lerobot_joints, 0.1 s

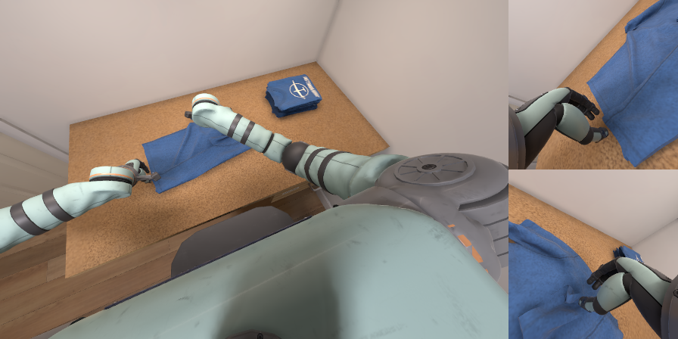R joints 43 8 -34 80 37 -129 130, 536 -105 853, 1 0 -100, 68 -73 0, 24, tips 13 21 104, 18 58 105, 3 58 105. L joints 48 61 -73 120 45 -85 116, 434 216 844, 0 0 -100, -99 -14 0, 25, tips 13 -20 105, 18 -58 105, 3 -58 105. Torso joints 289. Base. Camera 93 -24 1394, 38 -19 -91, -38 -92 3
{"right_j1.pos": 42.9, "right_j2.pos": 7.9, "right_j3.pos": -34.0, "right_j4.pos": 79.9, "right_j5.pos": 36.9, "right_j6.pos": -128.5, "right_j7.pos": 129.7, "right_grip.pos": 30, "right_thumb_x.pos": 12.9, "right_thumb_y.pos": 21.1, "right_thumb_z.pos": 104.0, "right_index_x.pos": 17.8, "right_index_y.pos": 57.9, "right_index_z.pos": 105.2, "right_middle_x.pos": 3.1, "right_middle_y.pos": 58.1, "right_middle_z.pos": 105.2, "left_j1.pos": 48.2, "left_j2.pos": 61.4, "left_j3.pos": -72.9, "left_j4.pos": 120.4, "left_j5.pos": 45.3, "left_j6.pos": -85.1, "left_j7.pos": 115.8, "left_grip.pos": 31, "left_thumb_x.pos": 12.7, "left_thumb_y.pos": -20.4, "left_thumb_z.pos": 104.5, "left_index_x.pos": 17.5, "left_index_y.pos": -57.8, "left_index_z.pos": 105.2, "left_middle_x.pos": 3.5, "left_middle_y.pos": -58.1, "left_middle_z.pos": 105.2, "t1.pos": 288.6, "forward.pos": 0.0, "left.pos": 0.0, "turn_left.pos": 0.0}

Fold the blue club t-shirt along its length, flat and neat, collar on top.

{"right_j1.pos": 44.1, "right_j2.pos": 10.3, "right_j3.pos": -35.1, "right_j4.pos": 80.7, "right_j5.pos": 37.8, "right_j6.pos": -124.8, "right_j7.pos": 125.4, "right_grip.pos": 32, "right_thumb_x.pos": 13.1, "right_thumb_y.pos": 21.3, "right_thumb_z.pos": 104.0, "right_index_x.pos": 17.8, "right_index_y.pos": 58.9, "right_index_z.pos": 105.2, "right_middle_x.pos": 3.1, "right_middle_y.pos": 59.1, "right_middle_z.pos": 105.2, "left_j1.pos": 49.0, "left_j2.pos": 61.6, "left_j3.pos": -72.4, "left_j4.pos": 119.4, "left_j5.pos": 45.7, "left_j6.pos": -84.3, "left_j7.pos": 114.6, "left_grip.pos": 32, "left_thumb_x.pos": 13.0, "left_thumb_y.pos": -20.2, "left_thumb_z.pos": 104.5, "left_index_x.pos": 17.5, "left_index_y.pos": -58.8, "left_index_z.pos": 105.2, "left_middle_x.pos": 3.5, "left_middle_y.pos": -57.5, "left_middle_z.pos": 105.3, "t1.pos": 288.6, "forward.pos": 0.0, "left.pos": 0.2, "turn_left.pos": 0.0}
